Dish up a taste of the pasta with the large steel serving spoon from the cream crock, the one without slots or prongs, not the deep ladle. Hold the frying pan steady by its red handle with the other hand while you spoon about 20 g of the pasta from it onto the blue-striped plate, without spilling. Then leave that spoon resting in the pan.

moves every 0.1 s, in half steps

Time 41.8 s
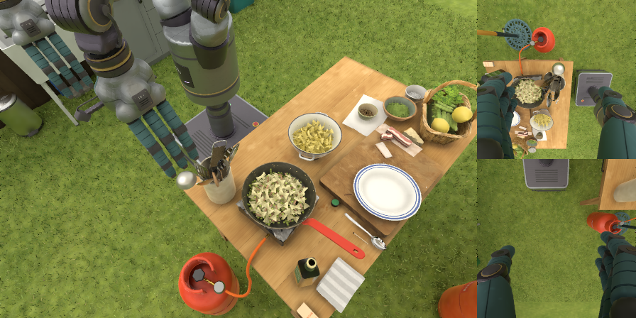C557 R330640441500600500567500426202t500381732i537616735m500616735r463616735e349538551 L427640362500600501433499574202t500620732i537383734m500383734r463383734e464537467

R499496504 L499496504
Li500497499r500497499
Li500483493r500483493
Li500472487r500472487
Li500463478r500463478
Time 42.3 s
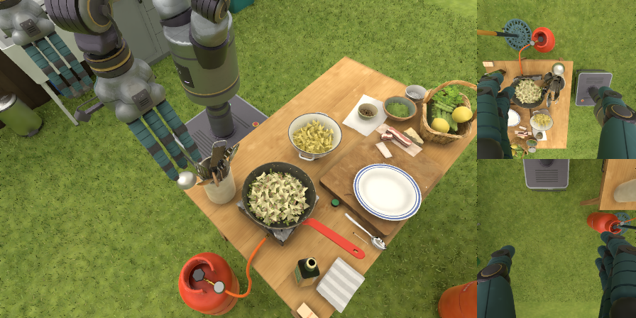C557 R330640442500600500567500426202t500381732i537616735m500616735r463616735e349538551 L427640362500600501433499574202t500620732i537367728m500383734r463367728e464537467

Li500474482r500474482
Li500481485r500481485
hold
hold
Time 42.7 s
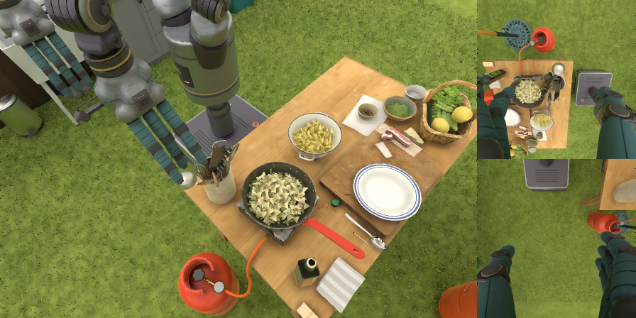C557 R330640442500600500567500426202t500381732i537616735m500616735r463616735e349538551 L427640362500600501433499574202t500620732i537337708m500383734r463337708e464537467

R506498502 L504496505t500499500m500501500
R525502497t500506500i500494500m500494500r500494500 L515500509501506496500t500494500m500506500
R549508489t500511500i500489500m500489500r500489500 L529506518504512488500t500488500m500512500
R572514485497498500500t500511500i500489500m500489500r500489500 L544512524506520482500t500489500m500512500
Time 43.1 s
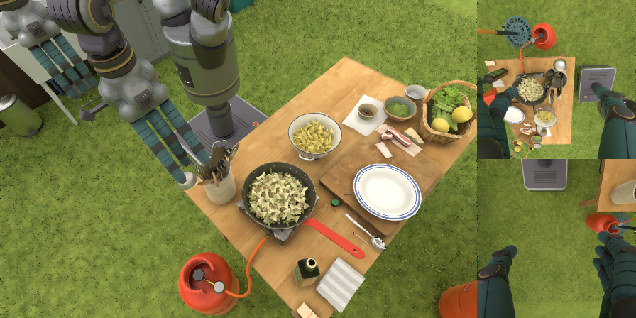C557 R336641439500600500567500426190t500389732i537607735m500607735r463607735e350538550 L431642364505600502437501578189t500611732i537336707m500393735r463336707e464537467

R582518482494494498500t500509499i500489499m500489499r500489499 L555516530508524476500t500491500m500511500
R574516486488488496500t500507499i500489499m500489499r500489499 L559516535510528475500t500493500m500511500
R553510493480482493500t500506500i500489500m500489500r500489500 L556516536510528475500t500494500m500511500
R538506499474476488500t500507500i500488500m500488500r500488500 L547518531511528473500t500494499m500511499
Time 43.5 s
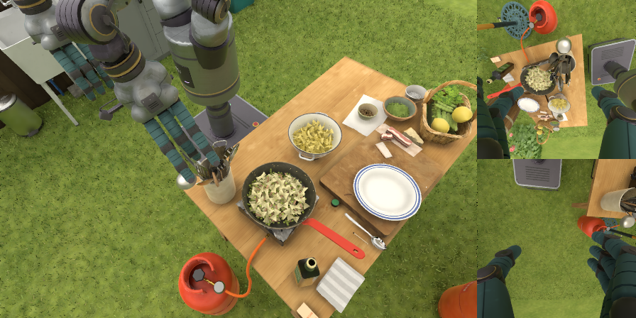C557 R351645436503600491574492433167t500398732i537593735m500593735r463593735e353536552 L444646370522597505455506589167t500602733i537336707m500407735r463336707e464536468

R530504500473474486500t500508500i500487500m500487500r500487500 L534522524511526473500t500493499m500511500
R530504498471474485500t500508500i500488500m500488500r500488500 L502530507514526473500t500492499m500512500
R528506496473474486500t500509499i500488500m500488500r500488500 L476538489514526473500t500491500m500513500
R528506496473474486500t500509499i500488500m500488500r500488500 L453542476516524472500t500491500m500512500
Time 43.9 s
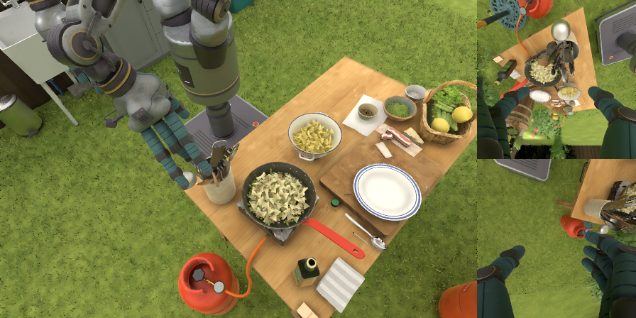C557 R358647434514596475584475452141t500408732i537578734m500578734r463578734e347534563 L445653370540591508473504596142t500592732i537336707m500422734r463336707e457540462

R528506496473476486500t500510500i500488500m500488500r500488500 L445544473518524473500t500491500m500512500
R530506498471476488500t500511500i500488500m500488500r500488500 L442544473521522476500t500491500m500512500
R530504498471474488500t500512500i500488500m500488500r500488500 L443544476521522476500t500490500m500512500
R526504495471474488500t500512500i500488500m500488500r500488500 L444544474520522477500t500490500m500512500
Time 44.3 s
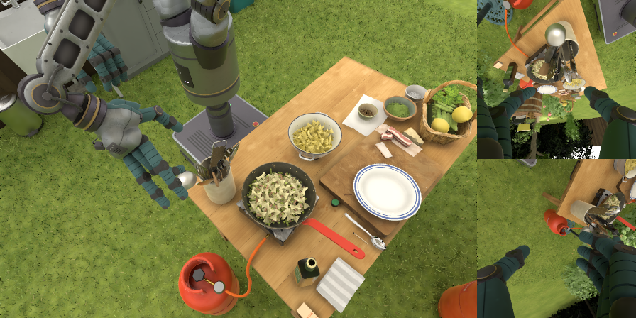C557 R365649432527588461589461474114t500421732i537563734m500563734r463563734e341534571 L434662364557581514488491599117t500582732i537336707m500437734r463336707e439554447

R521504489470476490500t500512500i500488500m500488500r500488500 L442546473520524477500t500489500m500512500
R517506485469478491500t500511500i500488500m500488500r500488500 L442546473520524477500t500489500m500512500
R516506482468478493500t500512500i500488500m500488500r500488500 L444546474518522476500t500490500m500512500
R513504480468480493500t500512500i500488500m500488500r500488500 L448546475518522476500t500490500m500512500
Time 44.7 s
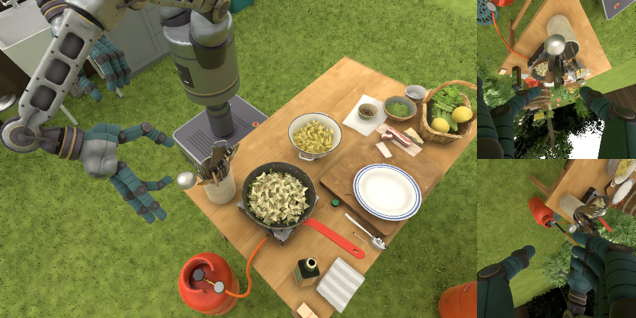C557 R369651427538577448589455498086t500434732i537548735m500548735r463548735e331538575 L423671358571569517500476597090t500570732i537336707m500452735r463336707e420574436

R510504477466480494500t500512500i500488500m500488500r500488500 L456550479517520478500t500488500m500512500
R508504473464480495500t500512500i500488500m500488500r500488500 L477556484513518483500t500488500m500512500
R506506472464482495500t500512500i500488500m500488500r500488500 L498562493509514489500t500488500m500512500
R506506472464482495500t500512500i500495500m500495500r500495500 L523566503503508492500t500488500m500512500
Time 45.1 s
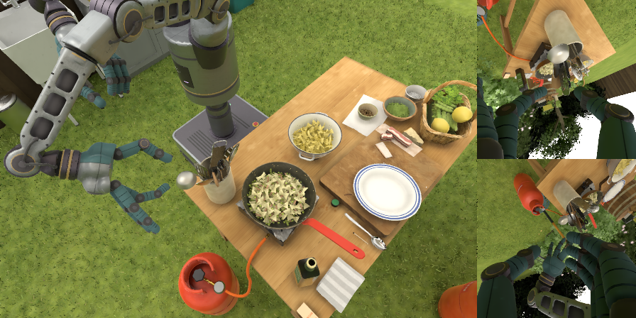C557 R372652421547563438587455520057t500448732i537533735m500533735r463533735e315549576 L419683355579559515508466594062t500556732i537336707m500466735r463336707e408592431

R508504471462484496500t500512500i500495500m500495500r500495500 L537568508500504497500t500488500m500510500
R508504471461486498500t500512500 L538560509t500488500m500505500e515516484
R508504471461488498500t500512500 L528544506t500488500m500503500
R506506472460488499500t500503500i500498500m500498500r500498500 L515520507t500487500
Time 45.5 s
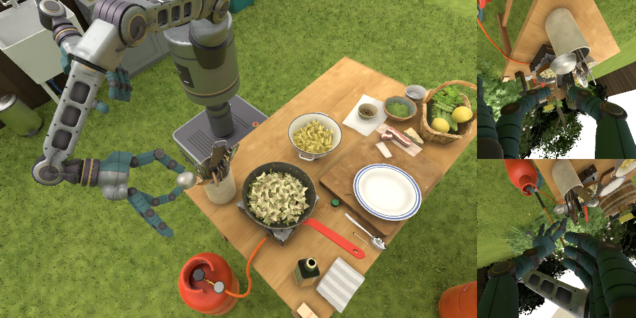C557 R374653414553546429584463539040t500462732i537530734m500530734r463530734e295570574 L426696356581558514508466594040t500542732i537336707m500474735r463336707e409595429

R505506471460490499500t500510497i500494499m500494499r500494499 L506504505t500487500
R505506471460492499500t500504500i500501500m500501500r500501500 Lt500488500
R505504471460494499500t500506498i500498499m500498499r500498499 Lt500494498i500503502m500511497r500503502
R506504472460494499500t500499501i500503500m500503500r500503500 Lt500497500i500499500m500501500r500499500
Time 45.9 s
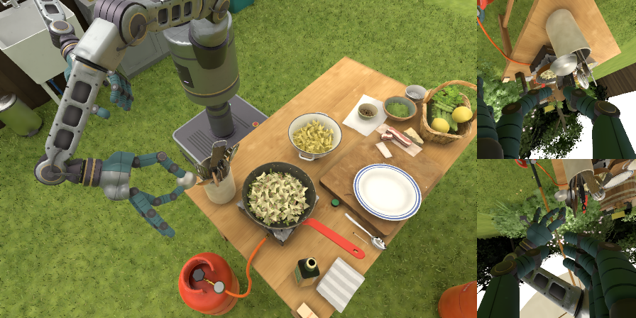C557 R376654408557530424582475552033t500467731i537529734m500529734r463529734e281600572 L426696356580558514508466594026t500531732i537337707m500477734r463337707e410594429

R506506472463494499500t500500501 Lt500495499i500500501m500505499r500500501
R506506472463494499500i500502501m500502501r500502501 Lt500498501i500498499m500495502r500498499
R506506472464494500500 Lm500496501
R504504475467496500500
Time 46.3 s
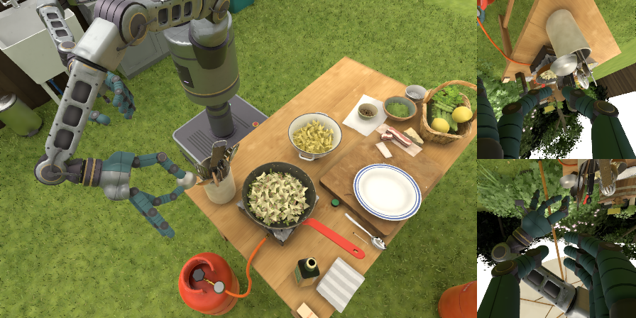C557 R378655400561510422579493561036t500467732i537530735m500530735r463530735e275633568 L426696356580559514508466594024t500528732i537336707m500476735r463336707e410594429

R503504480472498501500
R503502487478498499500 L502494504
hold
R499498502
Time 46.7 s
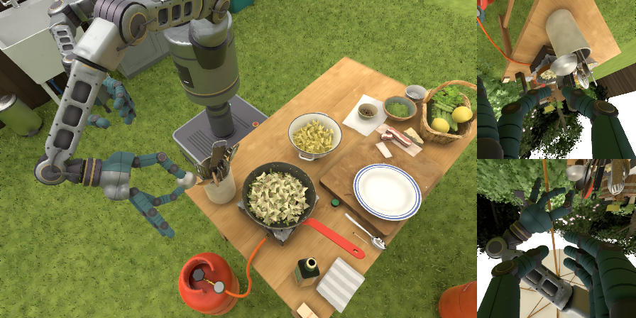C557 R378655397563500422578500563035t500467732i537530735m500530735r463530735e277655566 L426696356580559514508466594025t500528732i537336707m500475735r463336707e410594429

R499496504498502499500
hold
R500496503
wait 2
R501494506 L501494506
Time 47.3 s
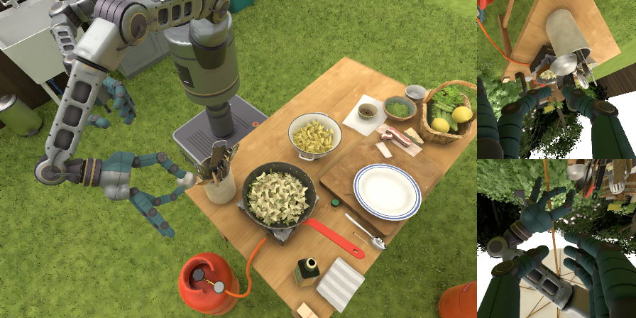C557 R378656397562500422578500562035t500467732i537530735m500530735r463530735e277656566 L426696356580559514508466594025t500528732i537336707m500475735r463336707e410594429

R502492507 L500492507
hold
hold
hold
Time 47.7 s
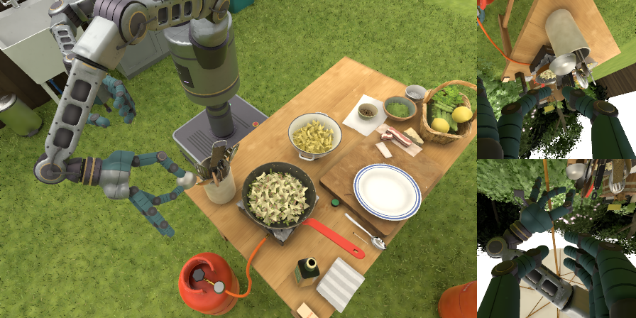C557 R379655398562500422578500562035t500467732i537530735m500530735r463530735e277656566 L426695356580559514508466594025t500528732i537336707m500475735r463336707e410593429

L514504505
L528514506
L542522507
L545526507
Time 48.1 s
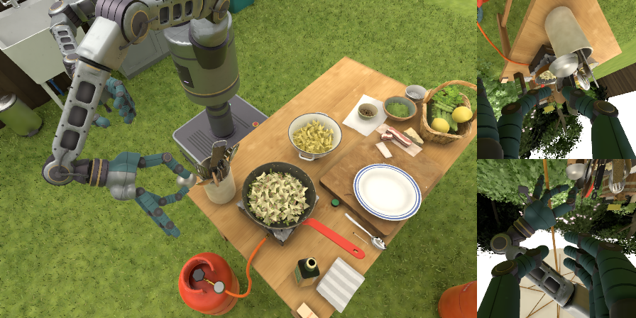C557 R379655398562500422578500562035t500467732i537530735m500530735r463530735e277656566 L431699357580558514508466594025t500528732i537336707m500475735r463336707e413593429

L541524509
L534520508502500501500t500497500m500503500
L527514508t500496499i500501500m500505499r500501500
L524512508t500488496i500504503m500517494r500504504
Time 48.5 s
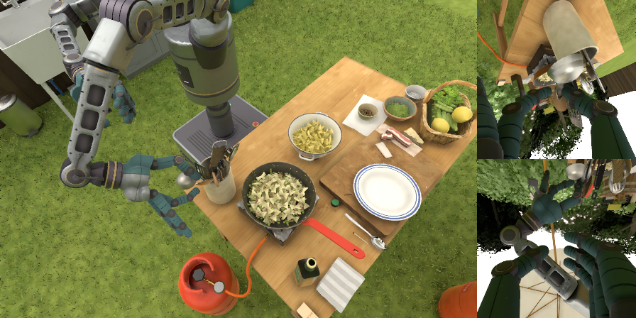C557 R379655398562500422578500562035t500467732i537530735m500530735r463530735e277656566 L438704358580558515508465593021t500526732i537336707m500477735r463336707e416592427

L517508508t500499500i500499499m500501500r500499499
L512506507t500492497i500503503m500510496r500504503
L506500505t500487495i500510508m500518492r500509507
Lt500487495i500510508m500518492r500510508
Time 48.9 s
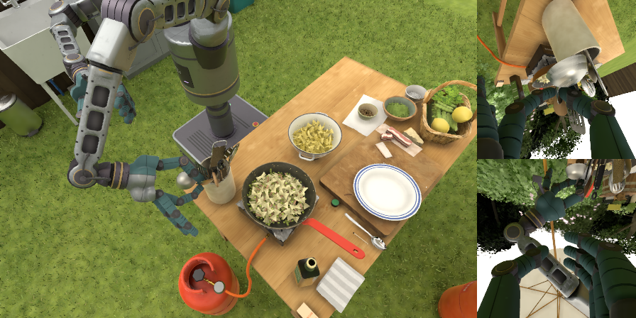C557 R379655398562500422578500562035t500467732i537530735m500530735r463530735e277656566 L441706358580558515508465593000t500517729i537341711m500490730r463342711e417592427

Lt500506503i500495495m500489505r500494495
L500496503t500498500i500494496m500504500r500495496
L500496503t500487495i500503503m500520491r500503503
Lt500476489i500510508m500536481r500510508
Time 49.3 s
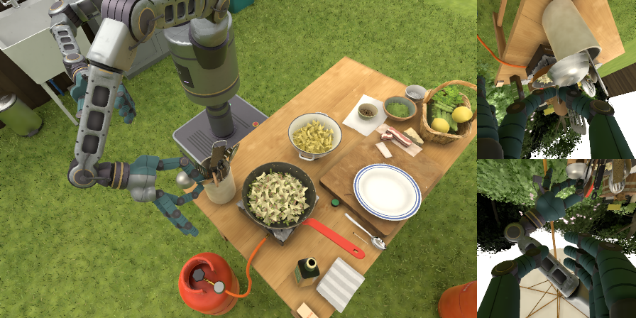C557 R379655398562500422578500562035t500467732i537530735m500530735r463530735e277656566 L441706358580559515508465593000t500517729i537340711m500490731r463341711e417592427

Li500510508r500510508
L500490500t500478490i500510507m500533483r500510507
L499480494i500511507r500511507
L497468488i500511507m500533482r500511507
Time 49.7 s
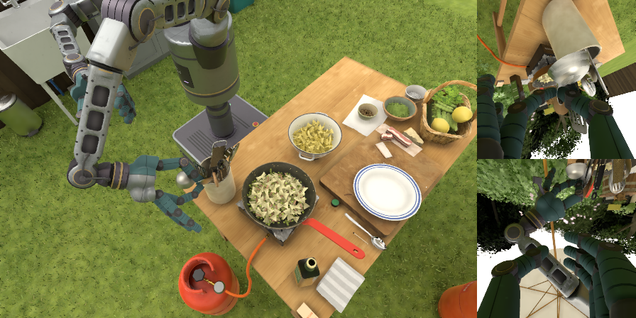C557 R379655398562500422578500562035t500467732i537530735m500530735r463530735e277656566 L441705358580559515508465593000t500515729i537355721m500491731r463355721e417591427

L496456482i500511507r500511507
L489446481497502498500i500511506r500511506
L479436484493504492500
L466430489490508487500i500506503r500505502
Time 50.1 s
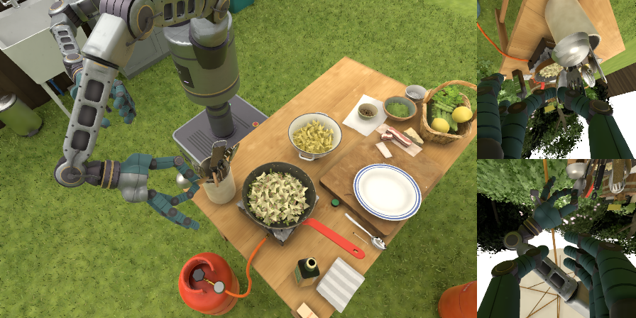C557 R379655398562500422578500562035t500467732i537530735m500530735r463530735e277656566 L440697354580558514509466594000t500515729i537367729m500491731r463367729e416590429

L456424491487510485500i500506502r500505502
L451422495486510482500i500505502r500505502e457500520
L448422498486510482500i500505502r500505502
L446426501486512482500
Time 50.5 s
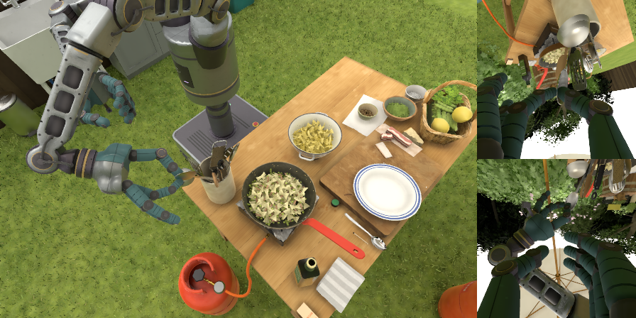C557 R379655398562500422578500562035t500467732i537530735m500530735r463530735e277656566 L430680351587550502512475596000t500515729i537374732m500491731r463374731e409586434

L438426508486512482500
L429424513487512480500
L425424518487510480500
L424426520486510482500
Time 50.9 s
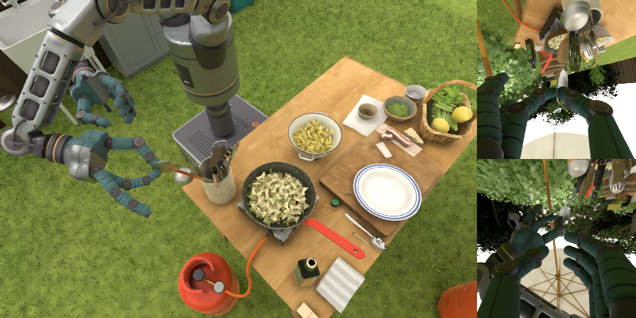C557 R379655398562500422578500562035t500467732i537530735m500530735r463530735e277656566 L416665352592539491517482597000t500515729i537376732m500491731r463375732e399583441

L424426520486510482500e433516537
L424424520489510484500e430518542
L424422517493510487500e429518546
L436414504497514490500e445504546
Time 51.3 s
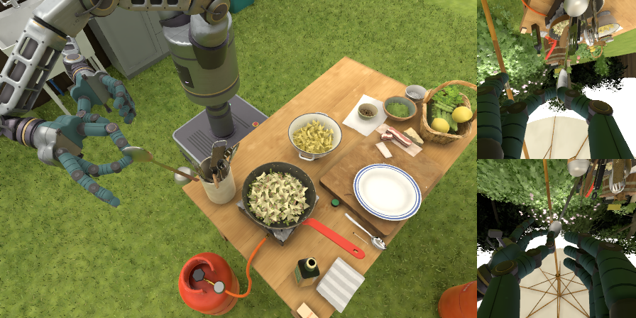C557 R379655398562500422578500562035t500467732i537530735m500530735r463530735e277656566 L400650355594529481523488597000t500515729i537376732m500491731r463375732e387583450

L451408485506522495500
L469402468513528500500
L479398458515530504500
R503496502 L482398458516530505500
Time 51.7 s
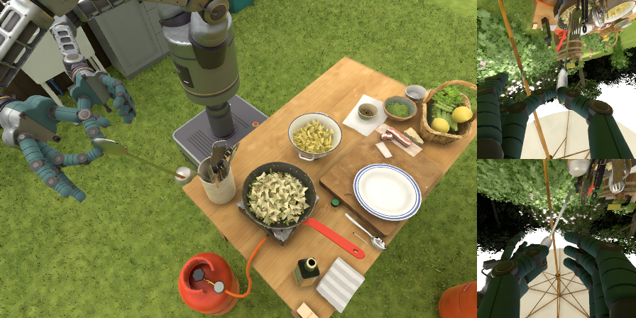C557 R379655398562500422578500562035t500467732i537530735m500530735r463530735e277656566 L392631348590530467539481590000t500515729i537376732m500491731r463375732e387574457

L485402463515532507500
L493412482512532507500e560426521
R499496504 L508426509509532512500
L522442534505528514500
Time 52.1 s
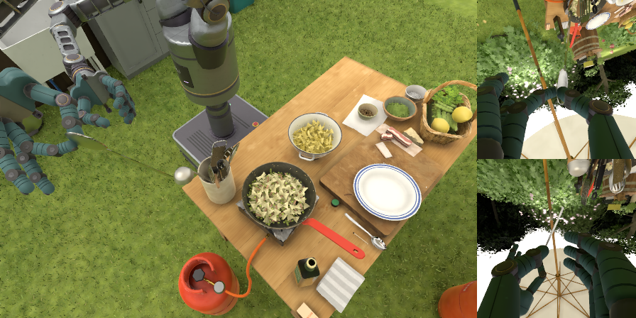C557 R379655398562500422578500562035t500467732i537530735m500530735r463530735e277656566 L389615343581538455556475579000t500515729i537376732m500491731r463375732e400557463

L530456556502524517500
L530468566502522517500
L533474568504520518500
L535476570504518518500
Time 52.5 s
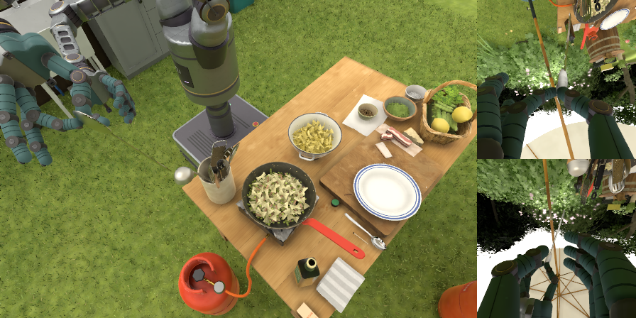C557 R379655398562500422578500562035t500467732i537530735m500530735r463530735e277656566 L395607355564548439575483564000t500515729i537376732m500491731r463375732e424536476

L538476572504516518500
L539474573505516519500
L541474575505516519500
L541472575505518519500
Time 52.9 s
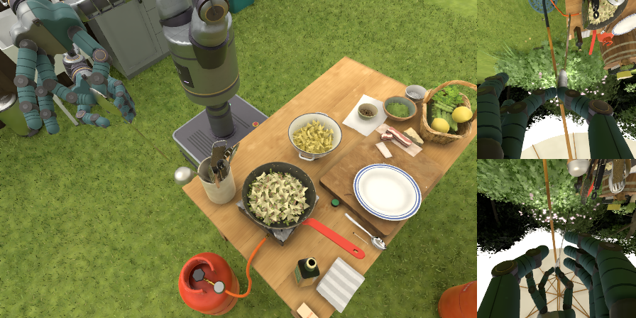C557 R379655398562500422578500562035t500467732i537530735m500530735r463530735e277656566 L401604367549554432584491553000t500515729i537376732m500491731r463375732e453526487

L541474575504518518500
L541474575505516519500
R500496503 L539474573507516518500
L539474573507518518500
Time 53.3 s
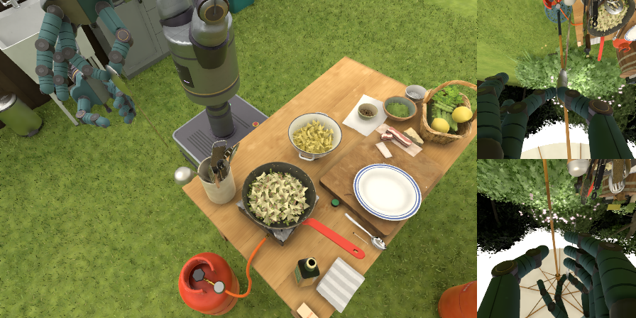C557 R379655398562500422578500562035t500467732i537530735m500530735r463530735e277656566 L409599384527561426593504538000t500515729i537376732m500491731r463375732e484526497

L541474575504518518500e623526557
L541474572504516518500e609528561
L534476564505514514500
L520482543505510509500
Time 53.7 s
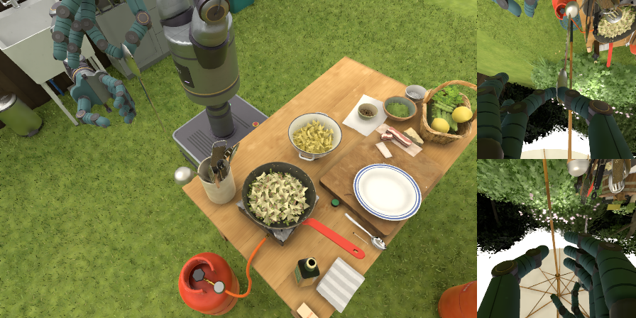C557 R379655398562500422578500562035t500467732i537530735m500530735r463530735e277656566 L416596396510564423596515525000t500515729i537376732m500491731r463375732e511533510

L508490519
hold
hold
hold
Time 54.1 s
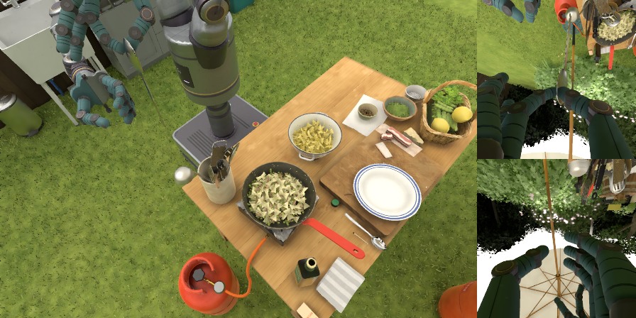C557 R378655397562500422578500562035t500467732i537530735m500530735r463530735e277656566 L417595400506565425596517522000t500515729i537376732m500491731r463375732e514535511

L504494505
hold
L504494505
L504494505
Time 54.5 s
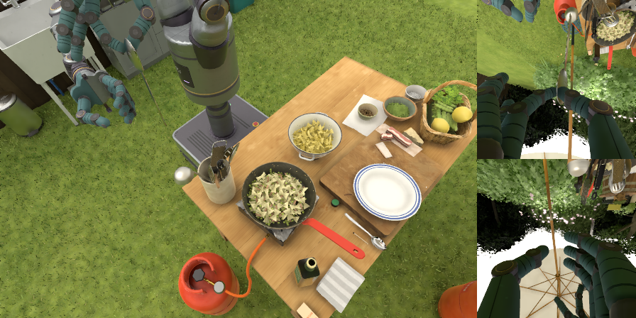C557 R379655398562500422578500562035t500467732i537530735m500530735r463530735e277656566 L418595400507566425596517523000t500515729i537376732m500491731r463375732e514535511

R500496503
hold
hold
R521496511
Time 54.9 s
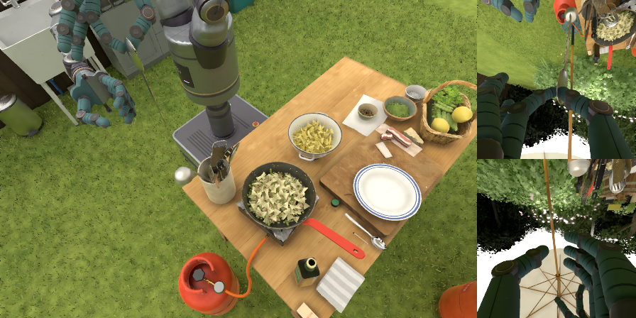C557 R379655398562500422578500562035t500467732i537530735m500530735r463530735e277656566 L418595400507566425596517523000t500515729i537376732m500491731r463375732e514535511

R547498521
R575498530499498502500
R590498537
R598496540e504462475
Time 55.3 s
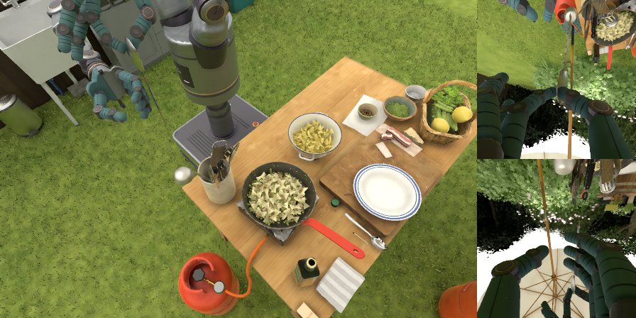C557 R395655403562500422578501562035t500467732i537530735m500530735r463530735e278653563 L418595400507566425596517523000t500515729i537376732m500491731r463375732e514535511

R597496542e507446468
R580494537e508446466 Le497502498
R560500526e510462470
R532500514e505482484 Le498506499
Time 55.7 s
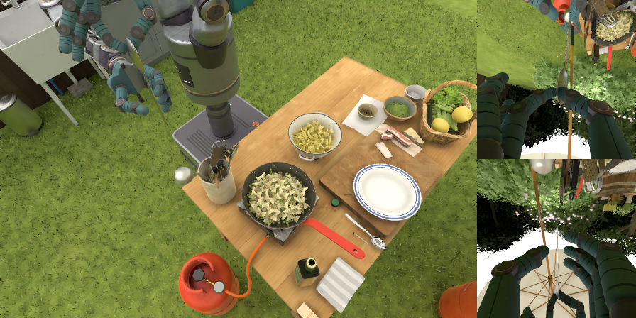C557 R410656409562499422578501562035t500467732i537530735m500530735r463530735e279642557 L418594400507565425596517523000t500515729i537376732m500491731r463376732e514534511

R511490506499496502500e502496494
L500500507500500500500
hold
R500496503t500503500i500497500m500497500r500497500
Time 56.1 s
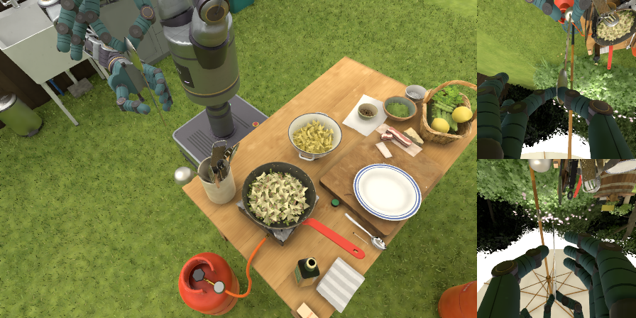C557 R410655409563500423577501563035t500467732i537530735m500530735r463530735e279641556 L418594400507565425596517523000t500515729i537376732m500491731r463376732e514535511

R506496492t500505500i500495500m500495500r500495500
R513494480502500501500t500505500i500495500m500495500r500495500
R520492470503500502500t500505500i500495500m500495500r500495500
R523492467t500502499i500498499m500498499r500498499
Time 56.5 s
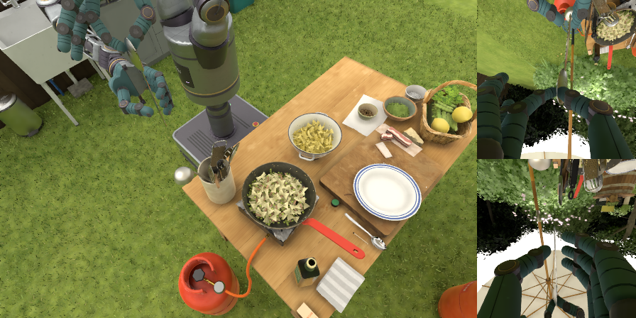C557 R413655404564501423577501564024t500473732i537524735m500524735r463524735e282638551 L418594400507565425596517523000t500515729i537376732m500491731r463376732e514535511

R523494470502502501500t500509497i500495498m500495498r500495498 L500496503
R520496477t500501500i500499500m500499500r500499500
R514496485t500506498i500497499m500497499r500497499
R510498490t500509497i500495499m500495499r500495499
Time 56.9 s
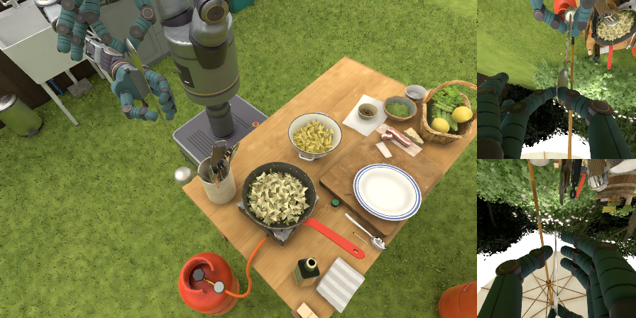C557 R417655399563502423577501563016t500477730i537521734m500521734r463521734e285635545 L418595400507565425596517523000t500515729i537376732m500491731r463376732e514535511

Rt500499500i500501500m500501500r500501500
R503496500t500501500i500499500m500499500r500499500
Rt500493503i500503501m500503501r500503501
Rt500497502i500500501m500500501r500500501
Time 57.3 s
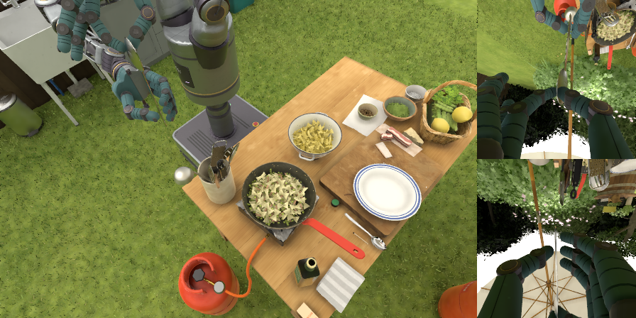C557 R418655398563502422578501563015t500477730i537521734m500521734r463521734e286635543 L418594400507565425596517523000t500515729i537376732m500491731r463376732e514535511

R499496504t500501502i500498501m500498501r500498501
Ri500497501m500497501r500497501
Rt500504500i500496500m500496500r500496500
Rt500505500i500495500m500495500r500495500
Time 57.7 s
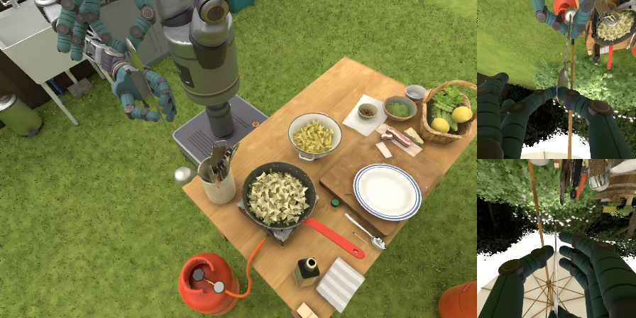C557 R418655398563502422578501563010t500480732i537518735m500518735r463518735e286634543 L418594400507565425596517523000t500515729i537376732m500491731r463376732e514535511

Rt500505500i500495500m500495500r500495500
Rt500504500i500495500m500495500r500495500 L501496506
Rt500504500i500495500m500495500r500495500
Rt500505500i500495500m500495500r500499500
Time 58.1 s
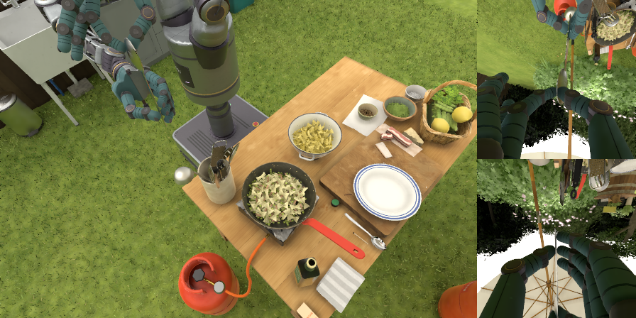C557 R417655398563502422578501563001t500484732i537512735m500513735r463513735e286634543 L418595400506565425596517523000t500515729i537376732m500491731r463376732e514535511

Rt500509496i500496498m500496498r500495498
Rt500519490i500492495m500491495r500490495
Rt500527485i500487493m500487493r500485493
Rt500525487
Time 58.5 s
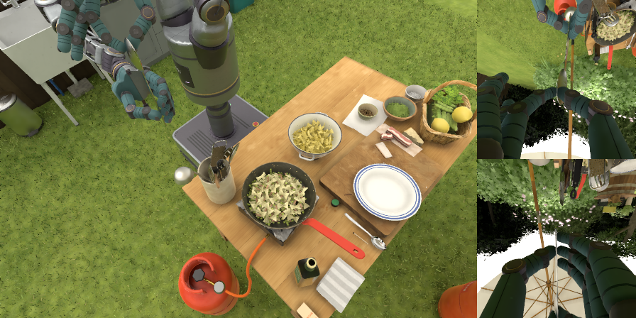C557 R418655398563502422578501563000t500487731i537511733m500512734r463512734e286634543 L418595400506565425596517523000t500515729i537376732m500491731r463376732e514535511

Ri500487495m500486494r500485494 Lt500484493m500525487
Lt500494498m500509496
Lt500501500m500499500
Lm500499500
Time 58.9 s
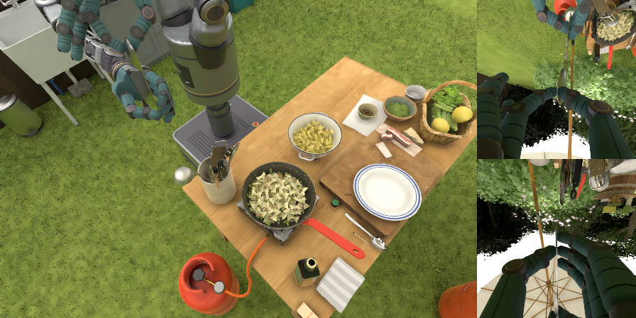C557 R417655398563502422578501563000t500487731i537511734m500512734r463512734e286634543 L418594400506565425596517523000t500516730i537376732m500489732r463376732e514535511

Lt500502500m500499500
Lt500502499m500499499
Lt500506500i500493497m500493500r500493497
Lt500515501i500478488m500483501r500479488
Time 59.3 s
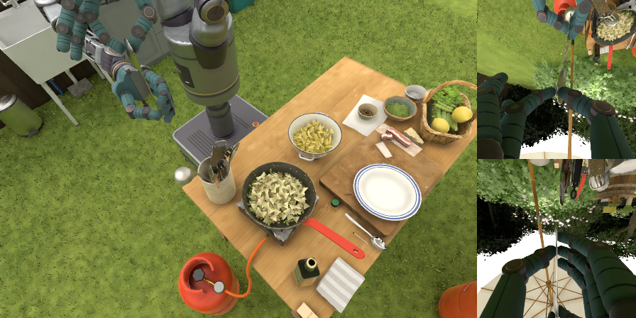C557 R417655398563502422578501563000t500487731i537511734m500512734r463512734e286634543 L418594400506565425596517523008t500521730i537372731m500484732r463372730e514535511

Li500474485m500483503r500474485
Lt500509501i500476485m500489502r500475484
Lt500504501i500482486r500481486
Li500488490r500488490
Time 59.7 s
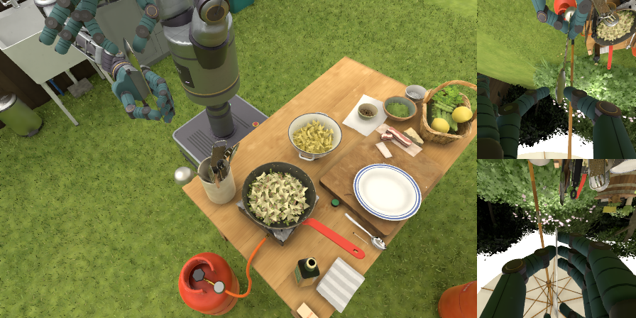C557 R417655398563502422578501563000t500487731i537511734m500512734r463512734e286634543 L418594400506565425596517523034t500532731i537343712m500470734r463341711e514535511

Li500492493r500493494
Lr500496497
hold
hold
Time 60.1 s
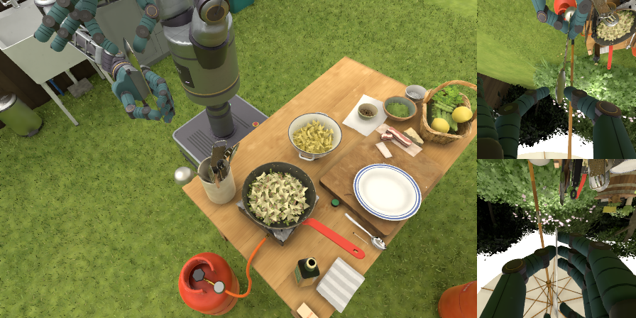C557 R417655398563502422578501563000t500487731i537511734m500512734r463512734e286634543 L418594400507565425596517523034t500533731i537336707m500470734r463335706e514535511

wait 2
L498498503
hold
L498498503
hold
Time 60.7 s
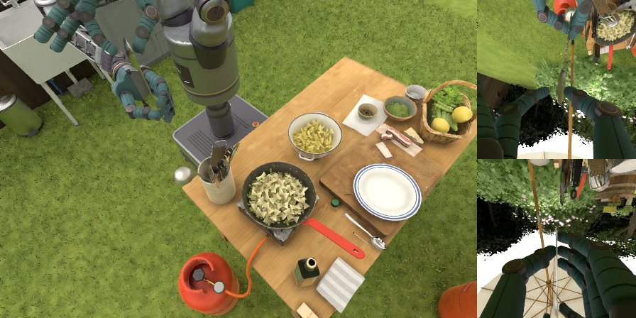C557 R417655398563502422578501563000t500487731i537511734m500512734r463512734e286634543 L418595400507565425596517523034t500533731i537336707m500470734r463336707e514535511

hold
L499484517
L497472533
L497456550
